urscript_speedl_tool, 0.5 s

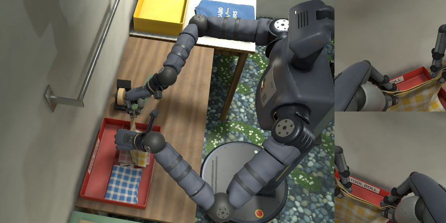R -103 1105 701, -15 92 -35, -98 -10 16, 0, tips 14 37 125, 25 48 125, 7 50 126, -10 43 56, -22 42 51. L -119 1114 598, -4 92 38, 98 11 -15, 0, tips 14 -39 125, 25 -50 126, 6 -52 126, -10 -43 56, -22 -42 51. Base. Camera 2099, 3 84 54, 100 -3 0

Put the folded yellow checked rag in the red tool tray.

speedl(in_tool([-0.013, 0.024, 0.037, -0.11, 0.01, -0.04]), a=5) # right
rq_move(255) # right
set_thumb([0.000, 0.000, 0.000]) # right
set_index([0.000, 0.000, 0.000]) # right
set_middle([0.000, 0.000, 0.000]) # right
set_ring([0.000, 0.000, 0.000]) # right
set_little([0.000, 0.000, 0.000]) # right
speedl(in_tool([-0.014, -0.024, 0.033, 0.11, 0.01, 0.04]), a=5) # left
rq_move(255) # left
set_thumb([0.000, 0.000, 0.000]) # left
set_index([0.000, 0.000, 0.000]) # left
set_middle([0.000, 0.000, 0.000]) # left
set_ring([0.000, 0.000, 0.000]) # left
set_little([0.000, 0.000, 0.000]) # left
set_base([0.000, 0.000, 0.000])
